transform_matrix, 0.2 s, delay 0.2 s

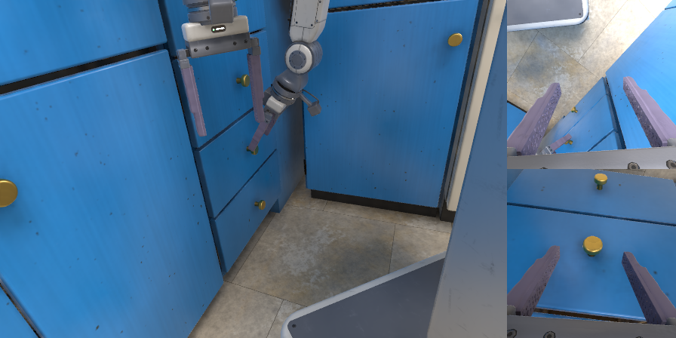R 710 145 421, 42 35 -84, -70 71 -5, 80. L 425 278 588, 0 0 -100, 0 100 0, 80. Camera -11 373 742, 85 -23 -48, -33 -94 -12
right matrix: -0.576 -0.703 0.417 0.710 -0.611 0.709 0.351 0.145 -0.543 -0.053 -0.838 0.421; gripper: 0.080
left matrix: -1.000 0.000 -0.002 0.425 0.000 1.000 -0.001 0.278 0.002 -0.001 -1.000 0.588; gripper: 0.080

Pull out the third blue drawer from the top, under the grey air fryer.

right matrix: -0.585 -0.704 0.402 0.720 -0.605 0.709 0.362 0.156 -0.540 -0.032 -0.841 0.400; gripper: 0.050
